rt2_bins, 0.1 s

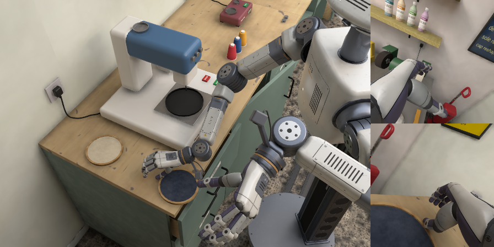R 673 -8 32, 62 4 -78, 78 6 62, 41, tips 15 18 124, 21 74 125, 4 74 125, -12 74 122, -27 77 110. L 523 424 565, 88 0 -47, -5 -99 -10, 96, tips 15 12 123, 21 -106 124, 4 -106 125, -13 -107 122, -28 -104 102. Camera 566 749 1203, -3 -65 -76, -100 9 -4

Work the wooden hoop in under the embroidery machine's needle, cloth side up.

0 126 129 130 128 128 128 113 128 128 128 128 128 128 128 128 128 128 128 128 128 128 128 128 128 128 128 128 128 0 128 128 128 128 128 128 128 128 128 128 128 128 128 128 128
